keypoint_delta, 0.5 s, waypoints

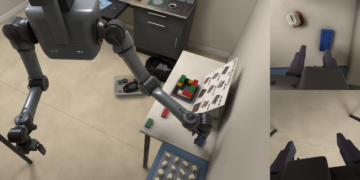R -578 1116 439, 0 100 0, -100 0 5, 94. L 358 1116 531, 7 99 11, 77 1 -64, 40. Base. Camera 1193, -1 79 62, 100 1 0

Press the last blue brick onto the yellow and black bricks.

R500500500500500500500500500 L529506497505499502505500503 B500500500
